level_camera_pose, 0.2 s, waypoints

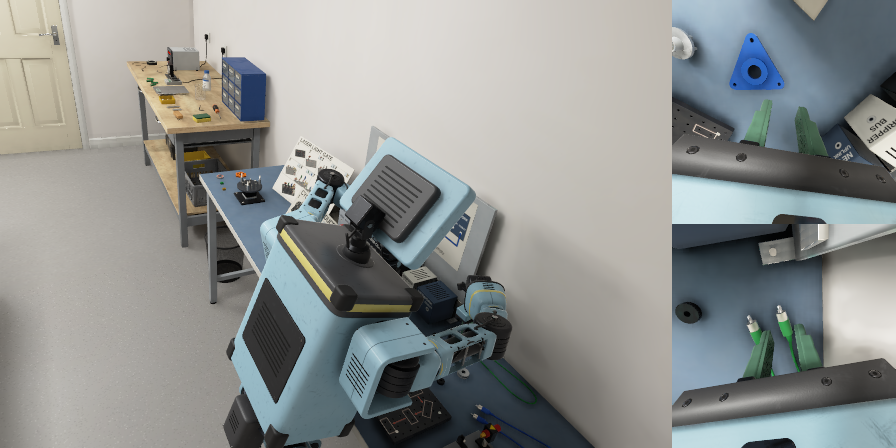R 592 1116 1227, 12 99 9, 84 -15 53, 27. L 279 1031 1291, 0 100 1, 62 -1 78, 30. Base. Camera 1156, 6 52 85, 99 -12 0
R648779557512599509584485553027 L570758573500600501562499578030 B500500500

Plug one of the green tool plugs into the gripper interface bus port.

R649783557513599510585484550027
